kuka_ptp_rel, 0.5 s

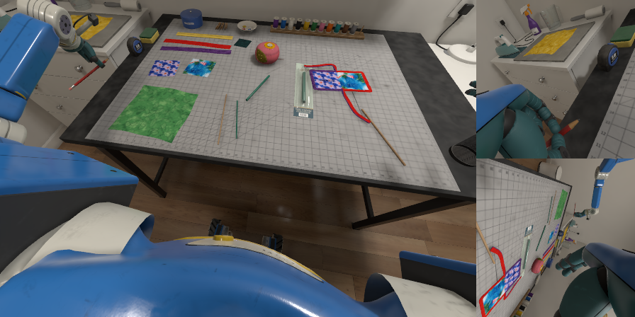R joints 11 80 8 78 137 -71 -136, 573 -486 1029, 87 17 -47, -19 98 0, 96, tips 15 -12 123, 21 106 124, 4 106 126. L joints 27 74 -10 73 48 -74 64, 594 646 907, 18 -12 -97, -43 -90 3, 0, tips 18 -36 106, 20 -52 108, 6 -44 66. Torso joints 518. Base. Camera 117 16 1292, 48 12 -87, 23 -97 0

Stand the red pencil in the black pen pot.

R: PTP_REL {A1 0.06, A2 0.05, A3 -0.02, A4 0.01, A5 0.00, A6 0.00, A7 0.07}
L: PTP_REL {A1 -13.88, A2 1.73, A3 15.50, A4 18.82, A5 8.85, A6 5.64, A7 11.81}
